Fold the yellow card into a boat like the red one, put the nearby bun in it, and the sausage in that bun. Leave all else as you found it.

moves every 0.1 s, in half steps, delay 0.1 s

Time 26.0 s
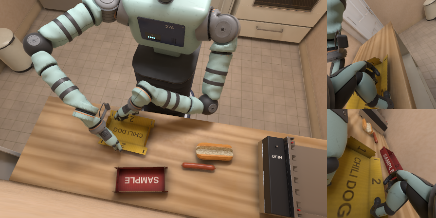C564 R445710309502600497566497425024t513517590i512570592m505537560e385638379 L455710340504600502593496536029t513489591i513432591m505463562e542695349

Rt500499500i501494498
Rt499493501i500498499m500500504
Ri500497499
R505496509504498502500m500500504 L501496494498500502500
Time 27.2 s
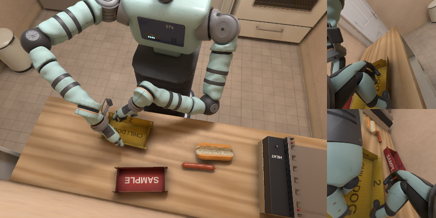C564 R446704313492599508565511425029t513511590i513568590m505537562e387631377 L454705337496600498593505537027t511487590i513432591m505463562e544695348

R498504496500500500500 L504500504497500506500
R495506487i500498501 L505504513497500506500
R496510483i500499501 L506508517497500508500t500501500
R495514477i500500501 L509510523497500510500
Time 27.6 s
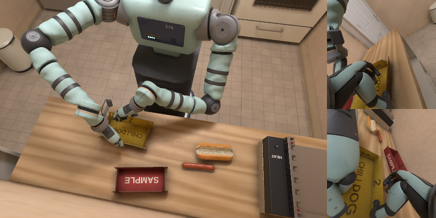C564 R445705312492599509565512425027t513511590i514564590m505537562e388632376 L454706337492600497593509537028t511488590i513432591m505463562e546696350

R494512467502500502500i500501501 L512508536495500511500t501501500
R494506467i500502501 L510504535495502509500
Ri499503500 L506500521t502501500
R500498498 L503498506500500502500
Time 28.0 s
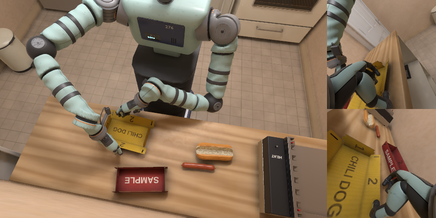C564 R444708306491599511565514426027t513511590i513565592m505537562e391636373 L456708343485599493592517536028t511489590i513432591m505463562e550701355

Lt501500500
Ri500501500
hold
R502498502 L502498502
R502506498504500502500 L503506506497500506500
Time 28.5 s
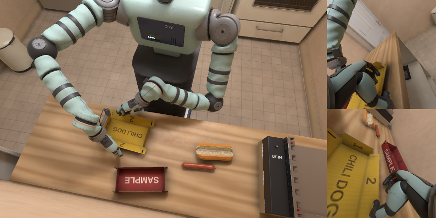C564 R444709305491599510565514426028t513511590i513567591m505537562e392636373 L456708344484598493592517536029t513489590i513432591m505463562e551702356

R500516496506500505500 L503516508494500513500
R502516498506500505500 L504516504497500512500
R504512504504500504500e513502489 L502512498497500508500
R505506513498500502500 L499508490500500500500
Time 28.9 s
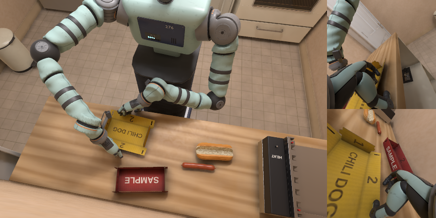C564 R444712304489598514565518426028t513511590i513567592m505537562e394638371 L456711345478597491590524535029t513489590i513432591m505463562e554704359

R506502521494500497500 L496502483503500494500
R503498523494496495500 L494498483503504488500
R501496522496492496500 L492496483506508485500
R502490520493490491500 L492492485508510481500
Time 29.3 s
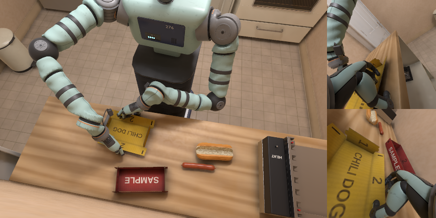C564 R444713308489599511566515426028t513511590i513567591m505537562e392637373 L456712341481598492592520535029t513489590i513432591m505463562e553702356

R502484518487488486500 L494486485507512477500
R502482518491488491500 L495480487504512486500
R504480519500490500500 L495478489500510498500
R506480519507490507500 L500478486497510510500
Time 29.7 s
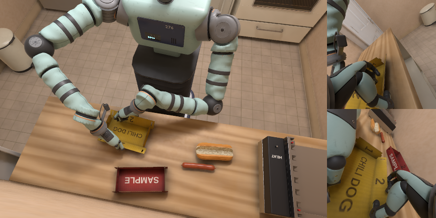C564 R445710311496600504573506432029t513511590i513568592m505537562e387638377 L454710338494600498596506527029t514489590i513432591m505463562e547695348

R508480517509490511500 L500478484496508518500
R508484519507494509500 L500482482496506520500
R508488521 L500486482496502516500
R508492521i500499499 L498492484499500510500
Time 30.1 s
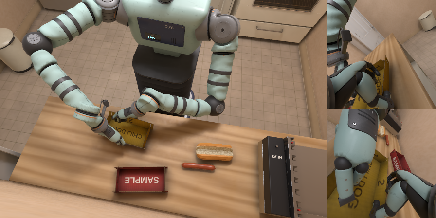C564 R445707315489599509576514436029t513511590i513568592m505537562e387634377 L453706334484599496596517521029t514489591i513432591m505463562e550695348

R504496521 L496496485500500504500t498500500
R504498515 L497498490t497499500
Ri501495499 Lt494498499
hold
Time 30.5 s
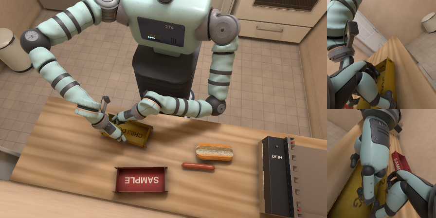C564 R446706318489599509575514436031t513511590i512572591m505537562e386633378 L452706332480598496595521521031t518492591i513432591m505463562e551695348

Ri501493499 Lt493496499
Ri501492499 Lt492496498
Ri501491499 Lt491495498
R502498498 L503496506
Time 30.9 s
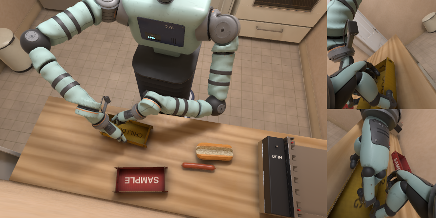C564 R446706318489599509575514436031t513511590i512571592m505537562e386633378 L452706332480598496595521522031t519491591i513432591m505463562e551695348

R499496490i501490498 L506494515t490495498
R499486488i501492498 L506486515t490496498
R499474490i501496499 L504474515
R499464494i500499500 L503464510
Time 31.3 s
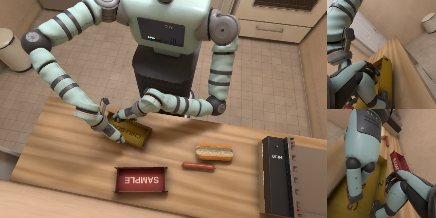C564 R446704315489599509576514437026t513511590i514562590m505537562e387633377 L453704334480598495595521521026t508486589i513432591m505463562e551695348

R498456498498500500500i499503501 L507456507498500500500t503502500e493488489
R484450512482508496500i499505501 L547458491489486507500t506503501
R468450533464518494500i499505501 L594464475480468516500
R458450548457520491500 L617474467477460522500t504502501
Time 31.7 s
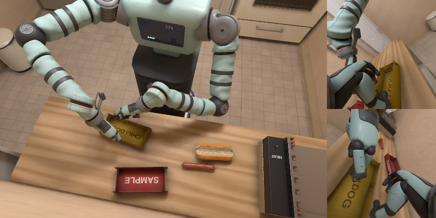C564 R442695316491600500573507432027t513511590i513565591m505537562e384629381 L460695333476596488593526527027t510487590i513432591m505463562e553694347

R455454555455520487500 L625484464481460524500e610538573
R449456557457522485500i500501500 L625492460487462525500
R443458558460524481500 L624494458495462526500
R435456561462526480500 L624494456505462525500
